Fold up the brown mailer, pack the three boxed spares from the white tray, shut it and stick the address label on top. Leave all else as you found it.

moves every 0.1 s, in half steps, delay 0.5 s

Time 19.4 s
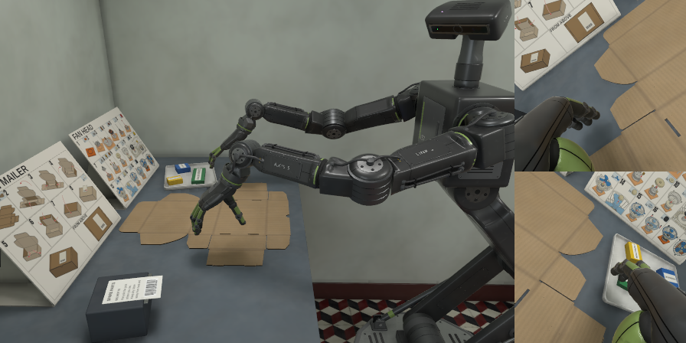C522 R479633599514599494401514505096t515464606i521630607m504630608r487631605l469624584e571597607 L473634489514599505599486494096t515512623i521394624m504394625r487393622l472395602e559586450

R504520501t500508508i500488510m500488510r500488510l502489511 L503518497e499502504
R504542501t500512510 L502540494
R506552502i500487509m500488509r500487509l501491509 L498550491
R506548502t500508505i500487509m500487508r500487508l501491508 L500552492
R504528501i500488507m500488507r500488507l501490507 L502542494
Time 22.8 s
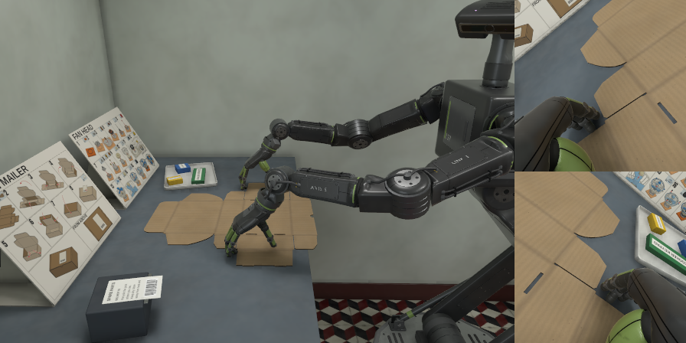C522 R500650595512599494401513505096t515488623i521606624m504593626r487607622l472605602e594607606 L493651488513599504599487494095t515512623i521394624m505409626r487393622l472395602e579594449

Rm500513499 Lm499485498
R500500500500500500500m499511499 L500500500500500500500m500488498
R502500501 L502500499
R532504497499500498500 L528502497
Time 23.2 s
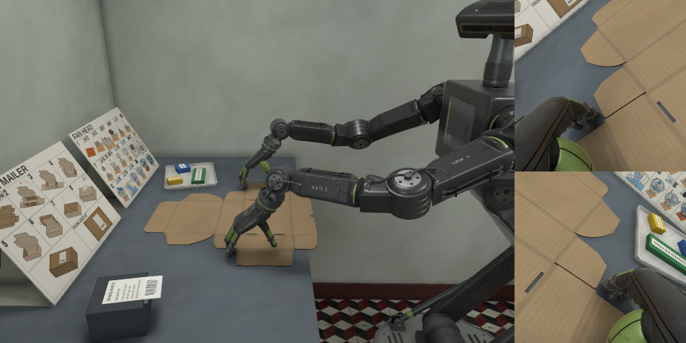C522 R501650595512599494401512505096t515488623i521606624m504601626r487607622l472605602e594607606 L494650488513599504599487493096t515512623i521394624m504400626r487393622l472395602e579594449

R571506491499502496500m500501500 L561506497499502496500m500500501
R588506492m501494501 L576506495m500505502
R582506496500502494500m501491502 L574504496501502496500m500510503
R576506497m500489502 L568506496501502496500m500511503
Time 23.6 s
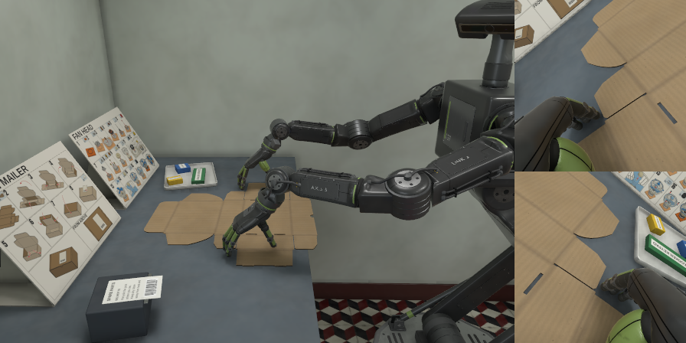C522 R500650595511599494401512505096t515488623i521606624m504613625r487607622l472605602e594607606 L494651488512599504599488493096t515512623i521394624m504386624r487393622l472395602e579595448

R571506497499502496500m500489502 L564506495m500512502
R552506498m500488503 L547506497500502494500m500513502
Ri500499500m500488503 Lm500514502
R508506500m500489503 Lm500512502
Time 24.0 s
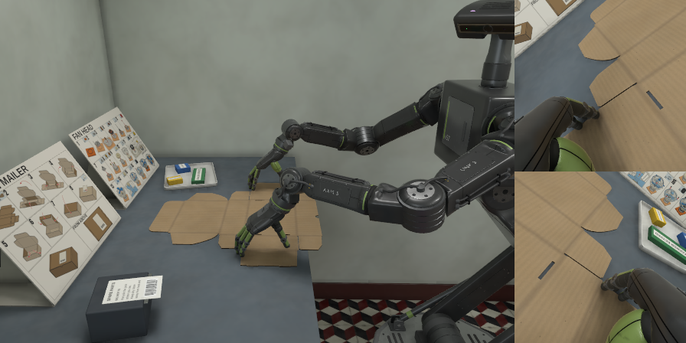C522 R515650594511599494401512507096t515488623i521607624m504616623r487607621l472605602e605617615 L507651488512599504599488492096t515512623i521393624m504383623r487393621l472395602e585598436

Rm500489502 Lm500511502
R509506498i500501500 L506504500t500498501i500502501m500505501r500504500l500502501
R515488483499498496500m500489502 L494478498502500499500t500489501i500510501m500501500r500512500l500508504e491484502
R522466465499494498500 L474442495504500501500m500499500r500512500
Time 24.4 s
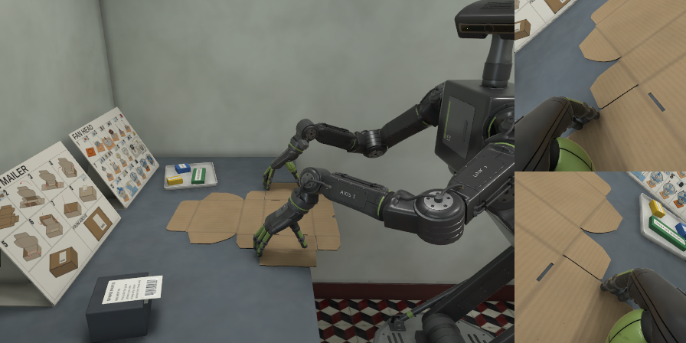C522 R524650594511599494401511508096t515488623i521605624m504610624r487607622l472605602e613621619 L515651487512599504599488491096t515512623i521394624m504390624r487393622l472395602e589599430

R527464443497488503500 L460414495505500504500t500487500i500512500m500497499r500512500l500504502
R532482424498486506500m500505499 L459412499505500505500t500492501i500505500r500505500
R536496417498484508500m500507499 L456416500505500505500t500494501i500505500r500504500
R536498417498484508500m500507499 L452418501505500505500t499494499i500510500m500524501r500508500l500512504
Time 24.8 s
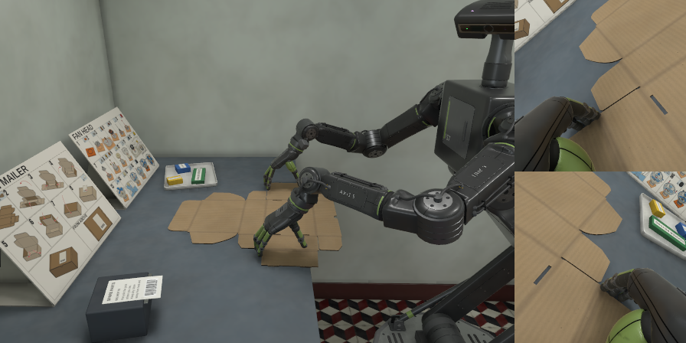C522 R525650592512599494401512507096t515488623i521606624m504602626r487607622l472605602e613621619 L514650487513599505599487491096t515510624i521398625m504394625r487398622l472398603e588598430

R536500417498484508500 L446422506502498507500t500500498i500502500m500519502r500501500l500503502
R536502417498484508500 L441424510502498507500l500502501
R530516430497486510500 L440428512500500506500l501499500
R525536447498490514500 L440432514500500506500
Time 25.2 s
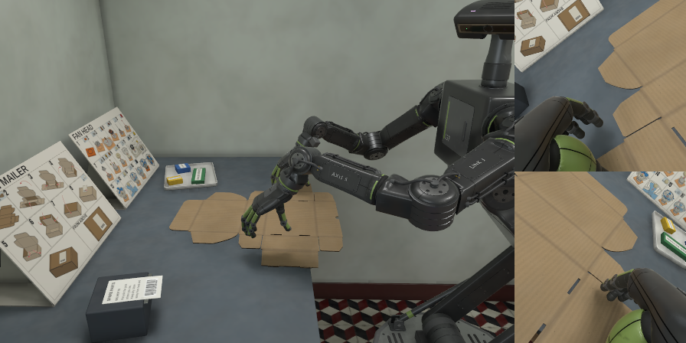C522 R531645577508599494400508497096t515488623i521606624m504603626r487607622l472605602e614623617 L504632487509599508599491490080t515495627i521409625m504392624r488409622l472402605e584590433

R519534468498494520500 L440434514500500506500
R513516489501498527500 L444438513500500506500
R511504499503500532500e545516517 L459454511
R513504499503500534500 L484478506499498504500
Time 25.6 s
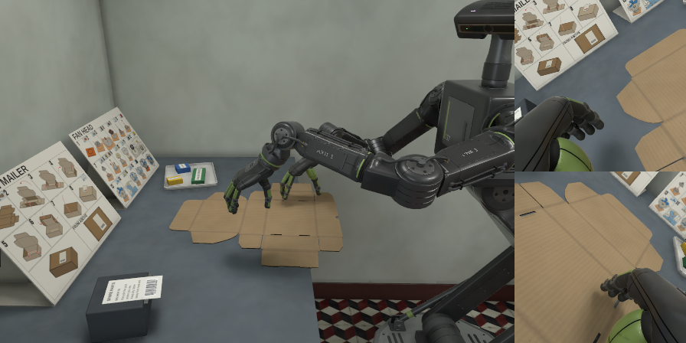C522 R538647560502600493401501485096t515488623i521606624m504606625r487607622l472605602e616628612 L491615488505599510599496491069t515495625i521411625m504411626r487411622l472408608e577581444

R513506499502500536500
R511508499502500538500t501500500
R508508500502500538500
R508508500504500537500
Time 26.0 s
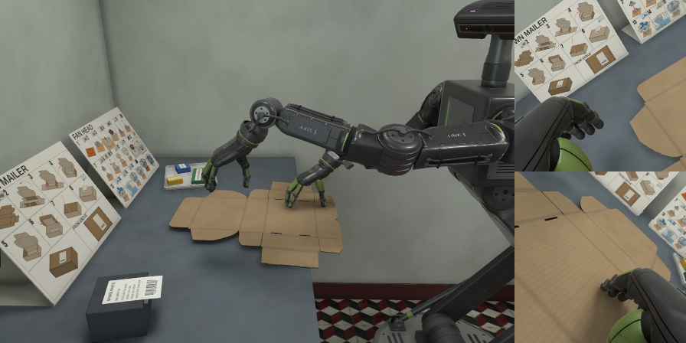C522 R540652556483598494403482483096t514488623i521605624m504606625r487607622l472605602e625634613 L479603491502599511600499491069t515495625i521411625m504411626r487410622l472408608e573569461

R506508500504502537500
R506508502502502538500
R506508502502500538500t501501500e564524466
R504508501504500538500t501502500e564526450
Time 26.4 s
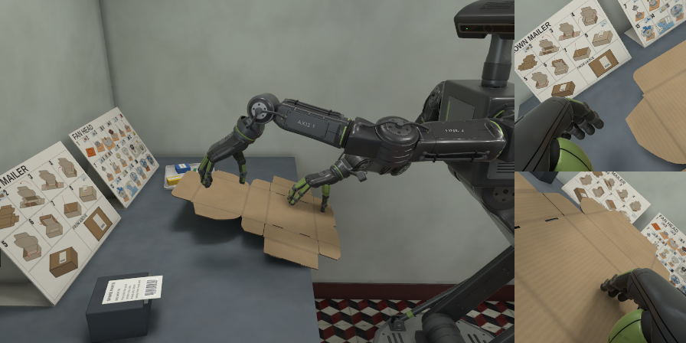C522 R541653555457590495412457482096t515488623i521605624m504606625r487607622l472605602e638638614 L478602491501599511600500492069t515495625i521411625m504411626r487410622l472408608e573569461

R504508501504500530500t501503500e553522446 L504498516
R504506501t500503501e528512468 L507498541
Rt501504501e505504489 L512496560
R499500502 L517492563
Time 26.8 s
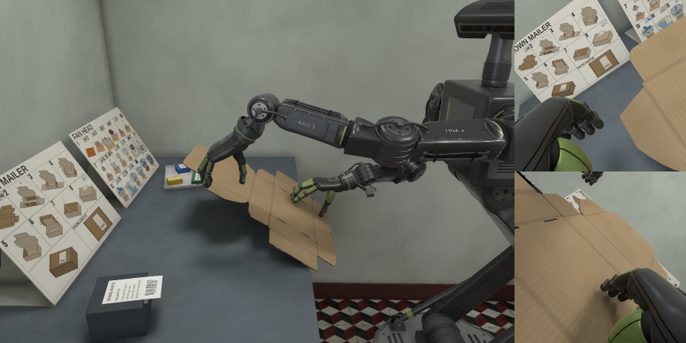C522 R542654556434575498427435481096t515487622i521605624m504606625r487607622l472605602e651643609 L478602491501599510600500492069t515495625i521411625m504411626r487410622l472408608e573569461

Rt500503501 L529484550499500502500
L548476530501500504500e503508451
R498496499500502494500 L547478509501500504500
R494494498497502480500t499500500 L527492501501500504500
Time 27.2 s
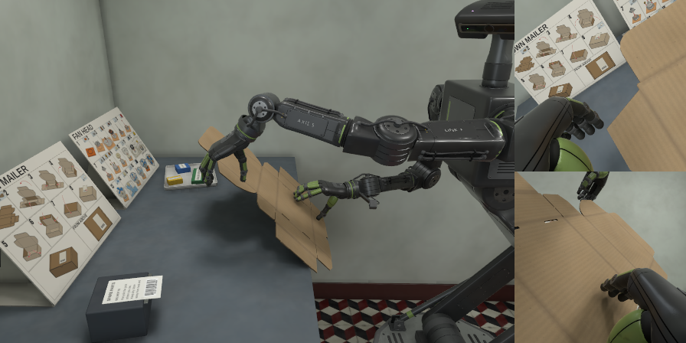C522 R542655555425566499436426479096t516489623i521605624m504606625r487607622l472605602e659646602 L479602499501599511600500492069t515495625i521411625m504411626r487410622l472408608e573569465

R494494500498500470500t499498500 L508504500501500504500
R493496502500500465500t499497500 L502506501501500504500
R495498503498500464500 L504506499501500504500
R495500503498500464500t499498499e436474528 L509510498501500504500
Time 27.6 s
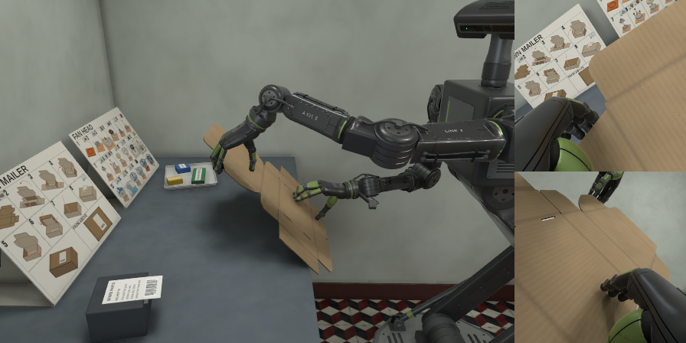C522 R542655556426567499434427480096t516491623i521605624m504606625r487607622l472605602e658646603 L487598506498599510600503492069t515495625i521411625m504411626r487410622l473408608e573570458

R493502502500500465500t499497498 L511512499501500504500
R493504502500500465500 L511514499501498504500
R493506502498500462500 L515516500501498504500
R495508503498500462500t499497499m500501500 L518518497501500504500
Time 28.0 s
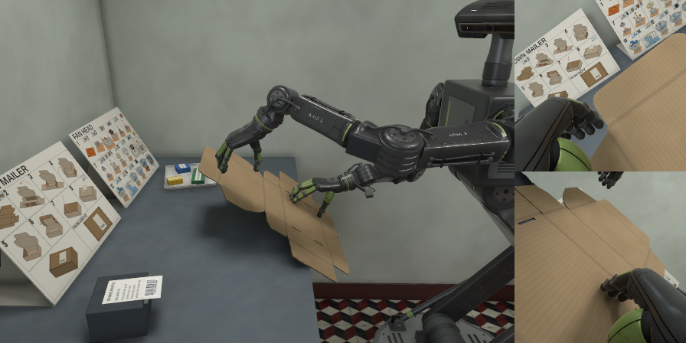C522 R541654556444583498419445482096t515490624i521605624m504606625r487607622l472605602e644641612 L488600506495599511599506492069t515495625i521411625m504411626r487410622l473408608e574573455

R495508505498500462500 L520518497501500504500
R495508503498500464500t499496499 L521520498501500504500
R495508503498500464500m500500501 L525520501501500504500
R497508503498500462500 L528522497500500506500
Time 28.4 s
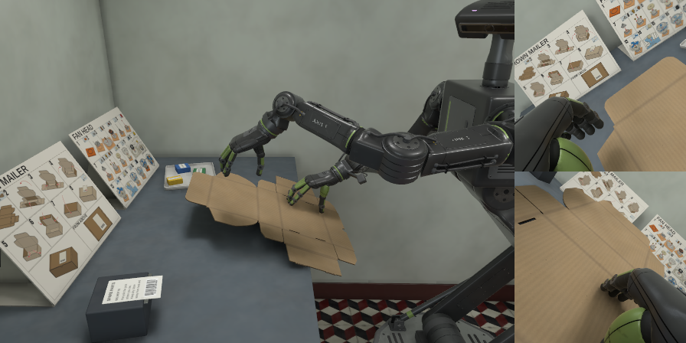C522 R540653555467594496407467482096t515489623i521605624m504606625r487607622l472605602e631636614 L490604506491599511599510493069t515495625i521411625m504411626r487410622l473408608e575576451

R499508504498498470500 L541514495500502506500
Rt500499500 L563500491502508509500
R504516501500500492500t500502501 L579492487501514511500e532510432
Rm499500502 L583496484502516509500e536508433
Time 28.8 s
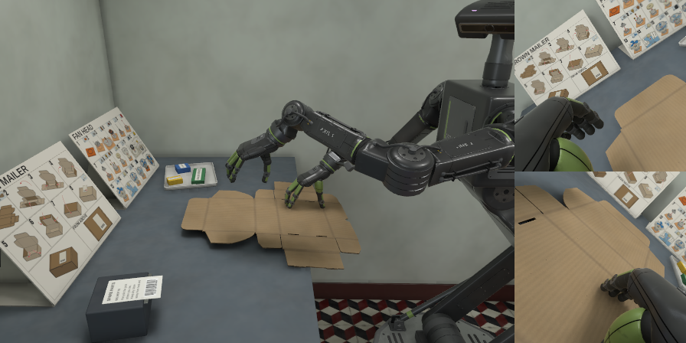C522 R539652555493600495402492483096t515488623i521605624m504606625r487607622l472605602e620631612 L494608506487599512599513493069t515495625i521411625m504411626r487410622l473408608e577581445

R504516501 L581504486502518509500e541514435
L579512485502518509500e545514438
L579520485502518507500e549514439
L577526486504520507500
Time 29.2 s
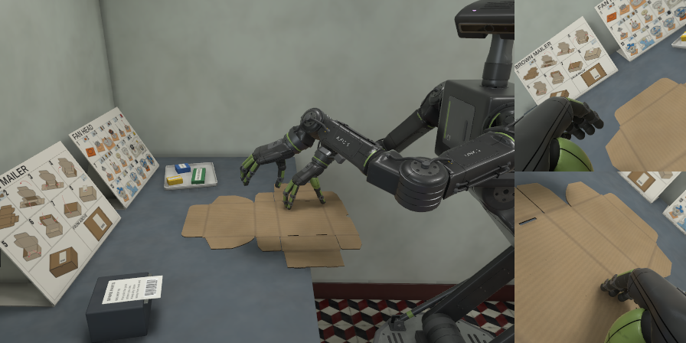C522 R539651556503600494402502482096t515486622i521605624m504607624r487607622l472605602e616629610 L507610504481597513597521488069t515495625i521411625m504411626r487410622l473408608e582585433

L572534487504520507500
Rm500500501 L568540488504518509500
L552534492502514507500
L526516497
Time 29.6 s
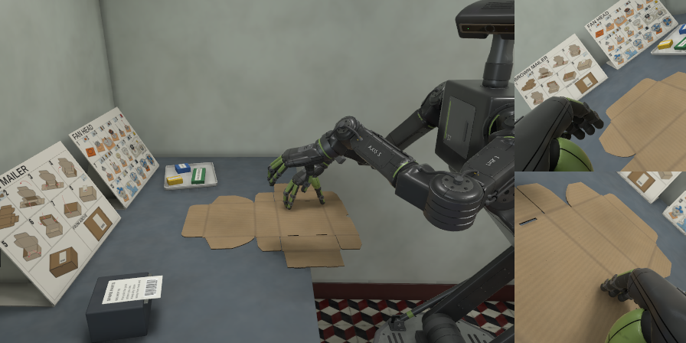C522 R539651555503600494402502482096t515488623i521605624m504606625r487607622l472605602e616629610 L525612501476596517593528475069t515495625i521411625m504411626r487410622l473408608e592588419

L484492506499496496500
L440466514496486491500
Rm501500501 L413454519495480488500e432476558
L405456521495476488500e428470569
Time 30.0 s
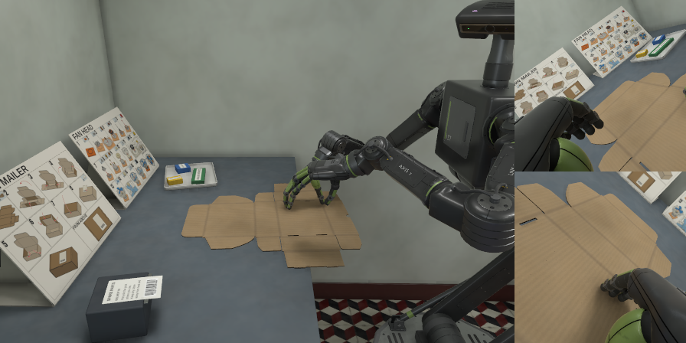C522 R539651555503600494402502482096t515488623i521605624m504607625r487607622l472605602e616629610 L539620499472593523587535464069t515495625i521411625m504411626r487410622l473408608e604592409

Rm501500501 L401468518495476488500
L399482511498478487500
L399496498498480487500
L399512482498484487500
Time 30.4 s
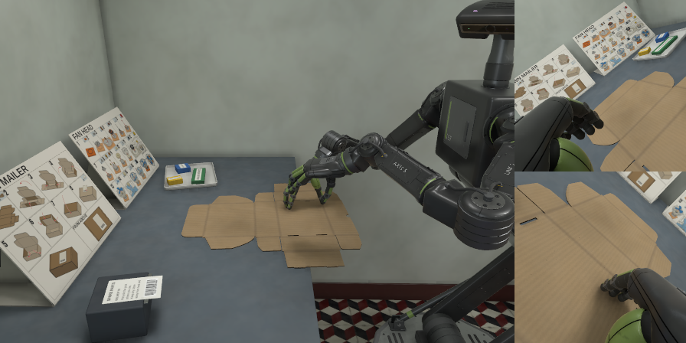C522 R539651556503600494402502482096t515488623i521605624m504607625r487607622l472605602e616629610 L529615500476595519591529471069t515495625i521411625m504411626r487410622l473408608e595589416

Rm500500501 L409532468498488487500
L427552456497494482500
Rm499500501 L450572455501496482500
L471584463509494482500
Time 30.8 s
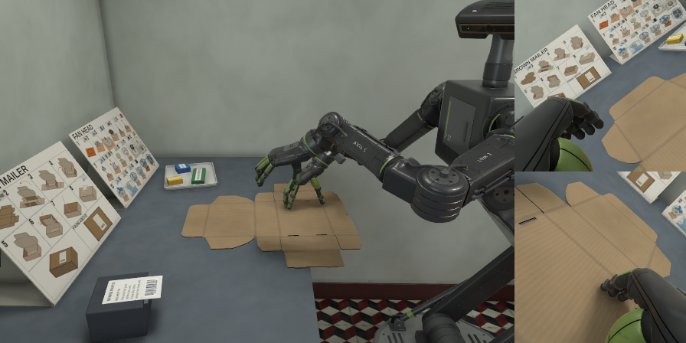C522 R539651556503600494402502482096t515488623i521605624m505606625r487607622l472605602e616629610 L507610502483598514597519487069t515495625i521411625m504411626r488410622l473408608e583585432

L493586479519492485500e507536504
L511576499528488489500e516540488
Rm500501501 L521572514529486494500
L523578521524488496500
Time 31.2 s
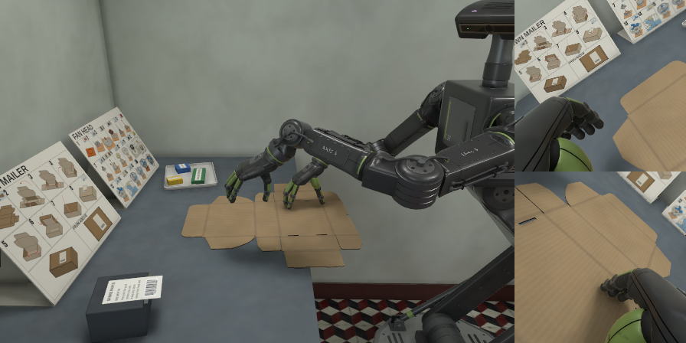C522 R539651556503600494402502482096t515488623i521605624m505606625r487607622l472605602e616629610 L491621494496599512600505492069t515495625i521411625m504411626r488410622l473408608e579585442

L518564518518492497500
L507530510
hold
L500498500
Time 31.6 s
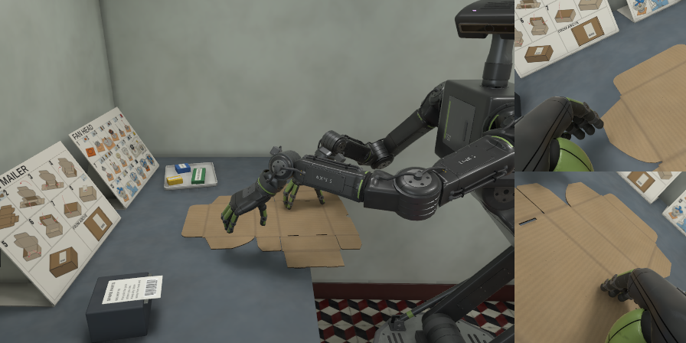C522 R539651556503600494402502482096t515488623i521605624m504606625r487607622l472605602e616629610 L492639493503595530600496500069t515495625i521411625m504411626r487410622l473408608e582594441

hold
hold
hold
L499498502
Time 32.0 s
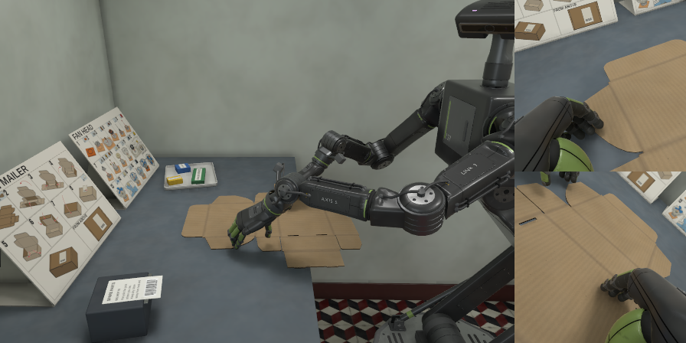C522 R539651556503600494402502482096t515488623i521605624m504606625r487607622l472605602e616629610 L494647496504593538600495503069t515495625i521411625m504411626r487410622l473408608e584600441

L499498504
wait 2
Rm499501502
R506512502 L502494501t500507500i500494500m500494500r500494500l500495498
R505492504 L506472500t500517499i500483499m500483500r500486500l500489495
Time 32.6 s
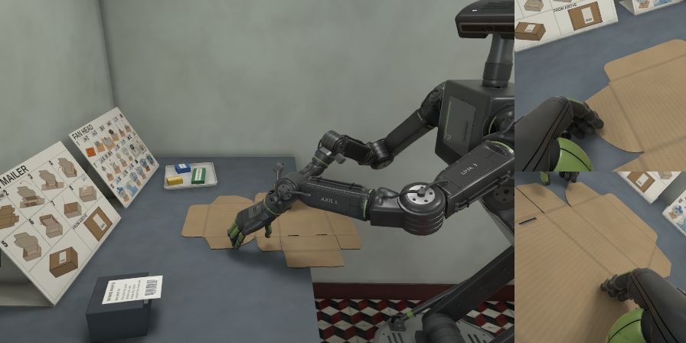C522 R539651556503600494402502482096t515488623i521605624m504606625r487607622l472605602e616629610 L494647496503593538600495503069t515495625i521411625m504411626r487410622l473408608e584600441

R509472511500502492500m500500501 L516452496498500499500r500487500l500489495
R528464533500504492500m500499500 L550462491495502496500l499492496
R552474558501508490500m501499499 L585484485489502495500r500495500e528494439
R563486572503508488500m500499498 L603498481487504494500e535496435
R562492574503508488500 L605502482488504492500e535496443
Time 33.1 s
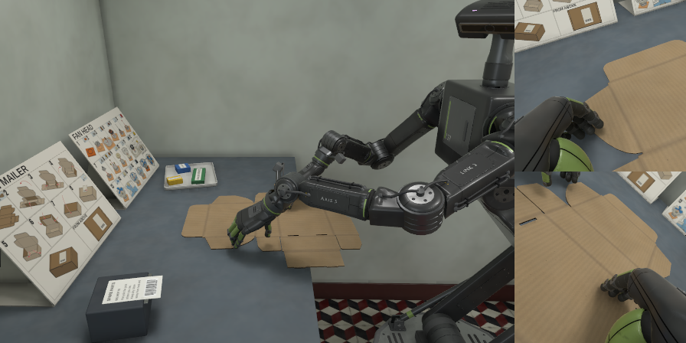C522 R540650556504600494402503482096t515488623i521605624m504608626r487607622l472605602e615629610 L495646496504593537600495503077t515499625i521407626m504407626r487407622l472405607e584599440

R560494573501508490500m500500499 L602504483488504490500
R560494573501508490500 L601506483488504490500
R560494573503508488500 L601506483488504490500
R561494571503508488500 L601506483488504490500
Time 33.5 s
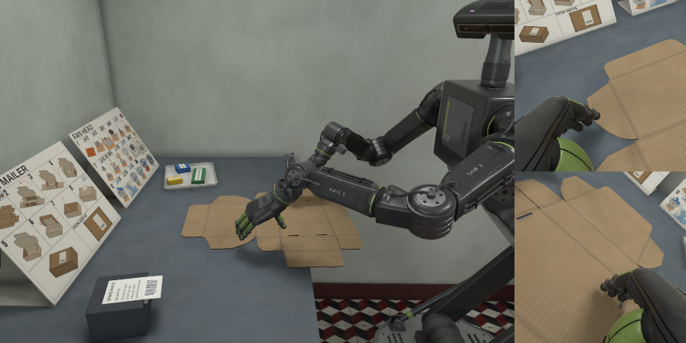C522 R547645565510599494401509486096t515488623i521605624m504607626r487607622l472605602e620627619 L507640494506595532600493503096t515511623i521395624m504394626r487394622l472396602e589597428

R559498569501508490500 L603506481488504492500
R551506562501508490500 L603504481488504492500e531488465
R529522537 L602506483488504490500e527486470
R507536510 L599506482488504490500
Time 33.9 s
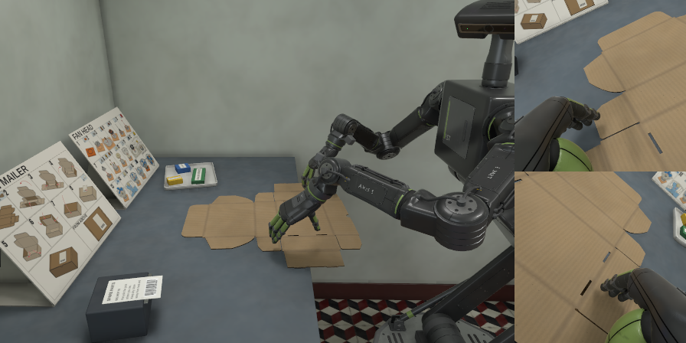C522 R561644581517598495402517492096t515488623i521605624m504606625r487607622l472605602e632624631 L530641490512596523599487501096t515512623i521395625m504394626r487393622l471395602e597596418

R491530493 L597510482488504490500
R483516487 L590514482490504491500
R486504490 L559528490493502494500
R497500495 L523540500
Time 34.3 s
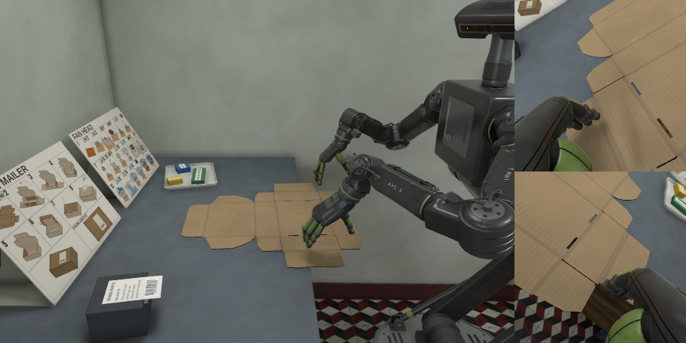C522 R573645595524597495403524498096t515488623i521605624m504606625r487607622l472605602e644619639 L552643486517597514598482500096t515512623i521395625m504394626r487393622l471395602e604594410

L497534510
L482520513
R495498496500504500500 L469508508500504500500
R488498490500506500500 L459500499500506500500
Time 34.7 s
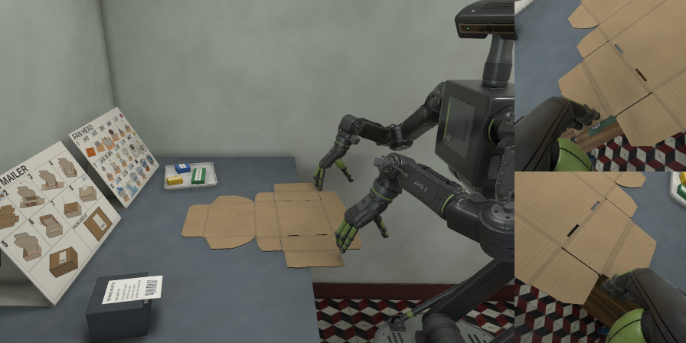C522 R570650594524597495403524498096t515488623i521605624m504606625r487607622l472605602e643621637 L573646482523597506597477500096t515512623i521395625m504394626r487393622l471395602e610595406

R484498489500508500500 L456498494500508500500
R486500490500508500500 L460498493500508500500
R490500493500506500500 L462498493500508500500
R493496494502506501500 L468494495499506502500
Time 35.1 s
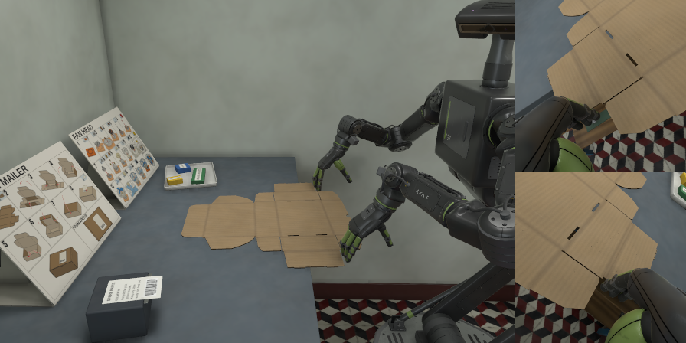C522 R570650594524597495403524498096t515488623i521605624m504606625r487607622l472605602e642622637 L570652484524597505597476499096t515512623i521395625m504394626r487393622l471395602e608598408

R502482501 L488482492
R513468506 L508470488e503476488
R515458506 L513458491500500500500e501472488
R508456502 L509456496e500484494
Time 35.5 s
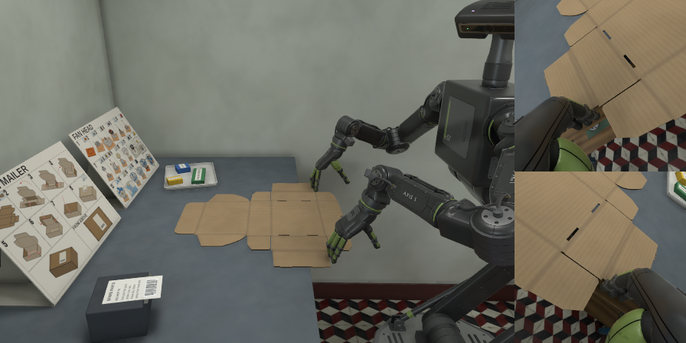C522 R567651591524597493403524504096t515488623i521605624m504606625r487607622l472605602e639624634 L561652482525597504597475494096t515512623i521395625m504394626r487393622l471395602e606597410

R502472501 L502472499e498492499
hold
hold
hold
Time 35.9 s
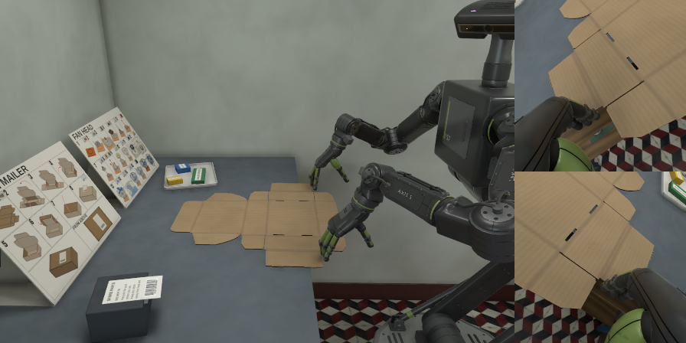C522 R567646592524597494403524506096t515488623i521605624m504606625r487607622l472605602e637622635 L559647480524597503597476492096t515512623i521395625m504394626r487393622l471395602e606593408

hold
hold
hold
R502498499 L502498499
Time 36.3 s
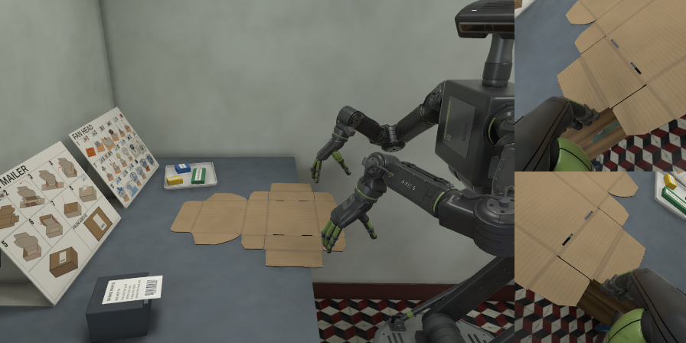C522 R568642592524597494403524506096t515488623i521605624m504606625r487607622l472605602e636621635 L559643480525597503597476492096t515512623i521395625m504394626r487393622l471395602e606592408

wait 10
R472500467498494506500t500509501i500493501m500490500r500490500l500494503 L461486506501500504500t500485502i500510501m500509500r500510500l501507504
R444502434497488512500t500511501i500490501m500487500r500488500l500492504 L421474509502500507500t500484502i500512501m500512500r500512500l501509505
R433506423498486514500t500511501i500488501m500487500r500488500l500494503 L404470510504500507500t500491501i500512500m500511500r500511500l501509504
R434506423499486516500t500505501i500497500m500499500l500494503 L404470510504500509500t500496500i500503500m500504500r500504500
R438504424498486516500t501518501i500491501m500497500r500495500l501494503 L407468511503500511500t500498500i500503500m500504500r500504500
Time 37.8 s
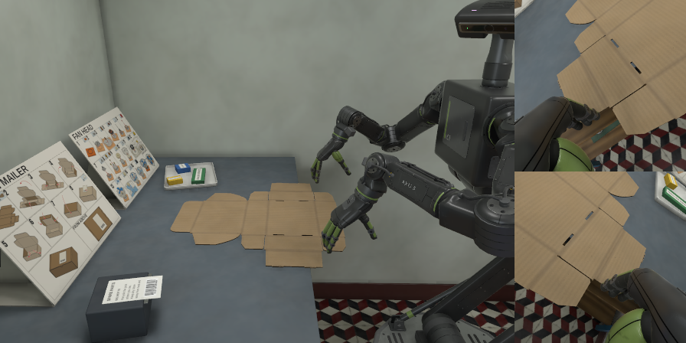C522 R568641592524597494403524506096t515488623i521605624m504606625r487607622l472605602e636621635 L559643480525597503597476492096t515512623i521395625m504394626r487393622l471395602e606592408

R440504425498486516500t500503500i500499500m500499500l500502499 L409466512503500511500m500504500r500504500l500503501
R438504426498486516500t501515500i500492501m500494500l500497501 L407468511504500509500t499500500i500499500m500500499e461490541
R439510429498488516500t500495499i500500499m500497500 L407468511504498509500t500491500i500503500m500501500l500502501e460486545
R452532443498490516500t500508499i500496500m500497500l500498501 L407464513503498511500t499500500i500499500e462482547
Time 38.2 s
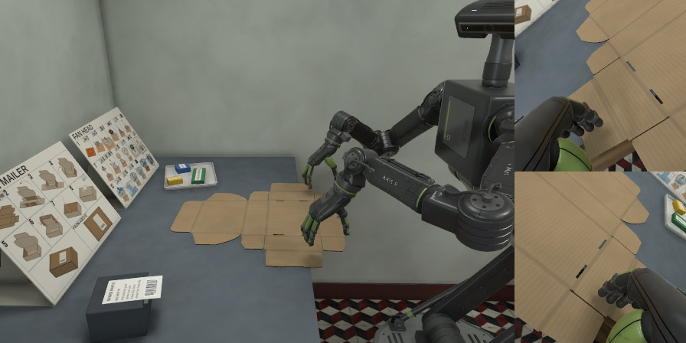C522 R554643576515599494401515496078t515500625i521593626m504593625r487593622l472597606e624625624 L539637482519598506598481491076t515499625i521408625m504406626r487406622l473406607e598592415

R470552460498492516500t500493499i500502499m500500501 L411458514503500511500t500491500i500505500m500504500
R491540481499496525500m500500501 L417450514502500509500t500503500i501500500m500502500
R505514495501500534500t500493500m500501500 L421442515502498509500l500501501
R514510502500500535500t501496500 L423436516500498508500i500499500
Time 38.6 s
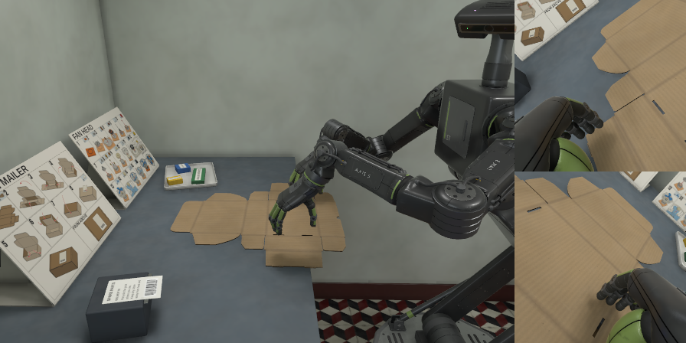C522 R539645560505600494401504485062t515512625i521587626m504589625r488590622l473590609e614627613 L518631484513599508599488491072t515495625i521409626m504408625r488409622l473408608e589589424

R514512502500500535500t501496500 L425434516500500508500l500501500
R512512501502500536500t501495500 L429432517500500508500l500499500
R512514501502502536500e556524508 L434436514500498508500
R512514501500502535500t502495500 L458460509
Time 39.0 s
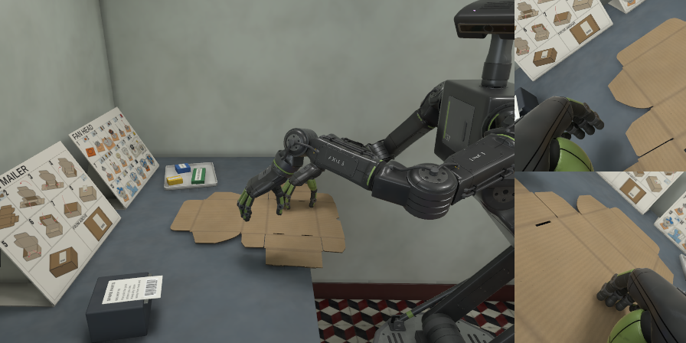C522 R535651554487599494403486482066t514507624i521589625m504588626r488590622l472591608e619631610 L498620487507599510599494492067t515493625i521411626m504411625r488409622l473408608e581584436

R512514503500500535500 L484484504
R510514503502500536500t503495500m500502500
R510516503502500536500t503495500
R508516502502500536500t503495500m500503501
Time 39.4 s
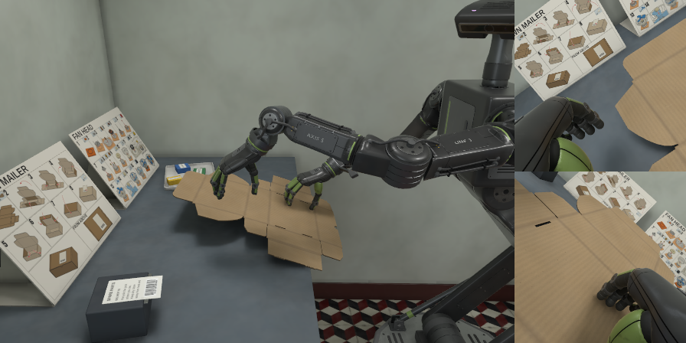C522 R535650554461592495410460481068t514506624i521589625m504588625r488590622l472591608e630636612 L482606490502599511600499492069t515495625i521411626m504410625r488409622l473410609e574573454

R508516502501502534500
R505514504500500523500
hold
R497510503t503496500
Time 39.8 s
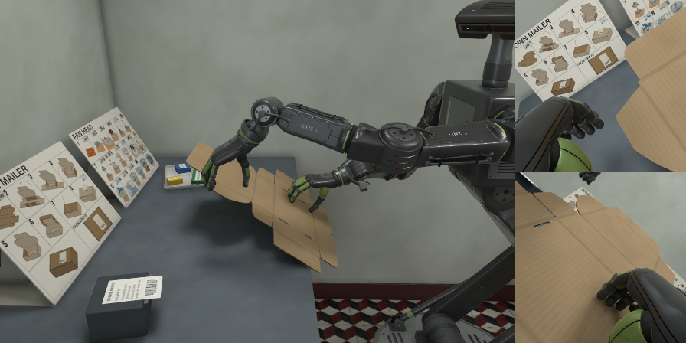C522 R537650554437578496424438480069t514505624i521589625m504589625r488590622l472591608e643642610 L480604490501599510600500492069t515495625i521411626m504410625r488409622l473409609e574571457

hold
hold
hold
hold
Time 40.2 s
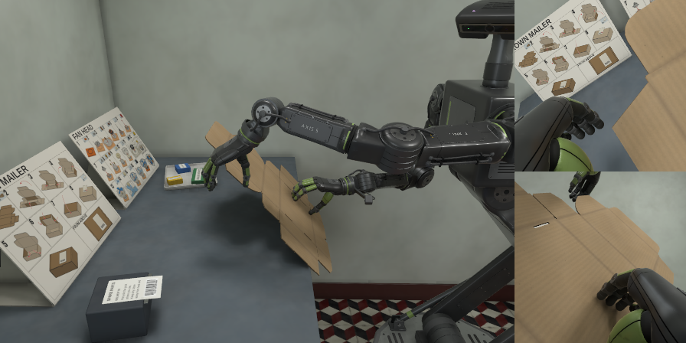C522 R538651554425566496436426479071t515504624i521589625m504589625r488590622l472591608e653646603 L480604490501599510600500492069t515495625i521411626m504410625r488409622l473409609e574571457

Rt504497500 L498500499
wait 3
Rt504498500 L504498528
L507498556
L512496566
L521490558
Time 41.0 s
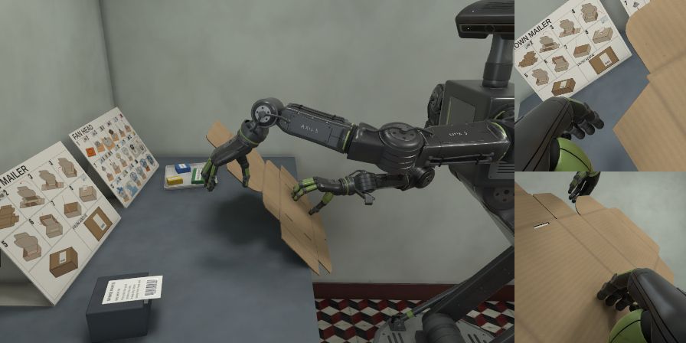C522 R538651554425566497436426480071t515504624i521589625m504589625r488590622l472591608e653646603 L480604490501599510600500492069t515495625i521411626m504410625r488409622l473409609e573571457

L537482539499500502500e505504476
R495510503499502498500 L546478519501500504500e505504452
R491508502500502485500 L534486505501500504500
R489508503500502471500 L514498502501500504500
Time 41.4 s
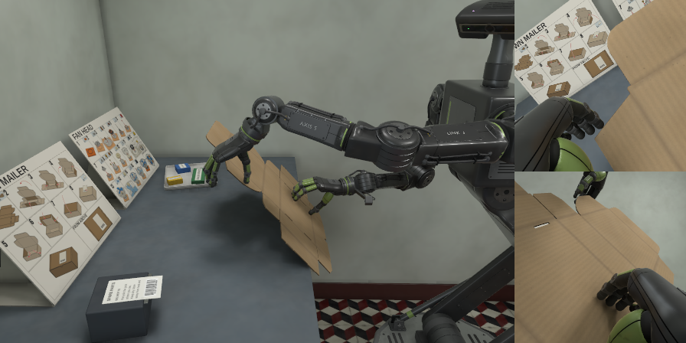C522 R538651554425566497436426479071t515504624i521589625m504590625r488590622l472591608e653646603 L481604500501599510600500492069t515495625i521411626m504410625r487409622l473409609e573571462

R488508505498500464500t504499501m500502501 L504506501501500502500
R488510505498500464500 L504508501501500502500
R490512506498500462500 L508508500501500504500
R490514506499500460500t502499500i500499500m500501501e440472520 L511508499500500506500
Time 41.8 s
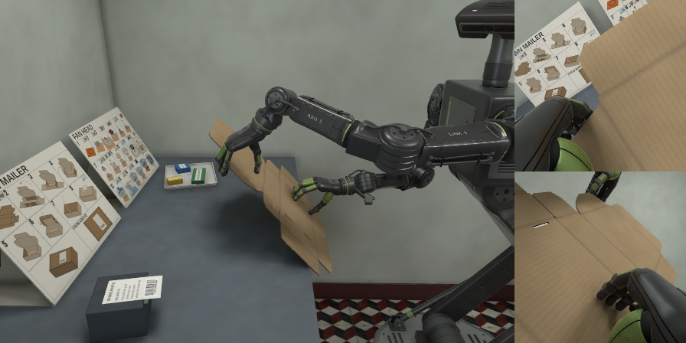C522 R538651554428569497433429480071t515503624i521589625m504590625r488590622l472591608e650645605 L489600506497599510600503493069t515495625i521411626m504410625r487409622l473409609e574572455

R490516506499500460500t500507500i500495500m500498500e442474513 L511510499500500506500
R492516506499502460500t500517499i500491500m500496500e446476506 L513512499501500504500i501502500
R495516505499502460500t500524499i500489500m500494501 L517514499501500504500
R495516505499500460500t500518499i500495500m500495501 L519514499501500504500
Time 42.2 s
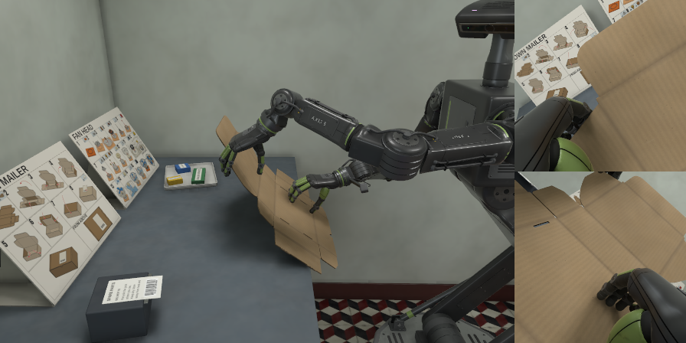C522 R536650554446584496418447481071t516503625i521589625m504589625r488590622l472591608e637639611 L490602506495599511600506493070t515495625i521410625m504410625r487409622l473409609e575574452

R496518505499500460500t500505499i500501500m500496501 L521516500500500506500
R496518505499500460500t500496500i500505500m500497501 L525516499
R498516506499500460500t499492500i500506500m500498501 L528520497501500504500
R500516506500500463500t499491501i500505500m500499501 L532518497500500506500
